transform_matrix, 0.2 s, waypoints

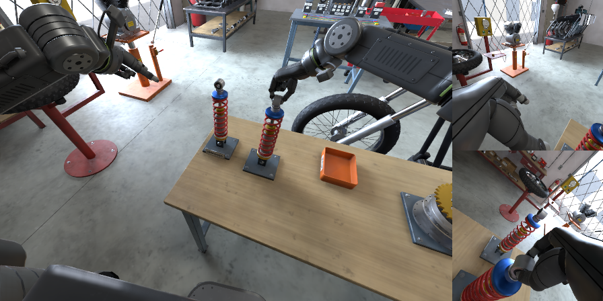R 615 -43 315, 2 5 -100, 35 93 5, 2, tips 12 30 104, 14 52 105, 5 38 52, -8 36 47, -18 35 43. L 537 302 401, 52 -45 -73, -66 -75 0, 43, tips 13 0 104, 13 -75 107, 5 -36 62, -8 -34 55, -18 -33 50. Base. Camera 130 17 615, 65 13 -75, 20 -98 0
right matrix: -0.936 0.352 0.019 0.615 0.353 0.934 0.051 -0.043 0.000 0.054 -0.999 0.315; gripper: 0.002; thumb: 0.012 0.030 0.104; index: 0.014 0.052 0.105; middle: 0.005 0.038 0.052; ring: -0.008 0.036 0.047; little: -0.018 0.035 0.043
left matrix: 0.547 -0.658 0.517 0.537 -0.480 -0.753 -0.450 0.302 0.685 -0.002 -0.728 0.401; gripper: 0.043; thumb: 0.013 0.000 0.104; index: 0.013 -0.075 0.107; middle: 0.005 -0.036 0.062; ring: -0.008 -0.034 0.055; little: -0.018 -0.033 0.050
base: 0.000 0.000 0.000

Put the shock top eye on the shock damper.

right matrix: -0.504 0.862 0.055 0.613 0.863 0.503 0.042 -0.043 0.008 0.069 -0.998 0.313; gripper: 0.000; thumb: 0.016 0.041 0.100; index: 0.016 0.036 0.099; ring: -0.009 0.036 0.047; little: -0.017 0.034 0.044
left matrix: 0.548 -0.658 0.517 0.538 -0.480 -0.753 -0.450 0.302 0.685 -0.002 -0.728 0.401; thumb: 0.012 0.000 0.104; index: 0.013 -0.079 0.106; middle: 0.005 -0.037 0.061; ring: -0.008 -0.034 0.054; little: -0.017 -0.033 0.049
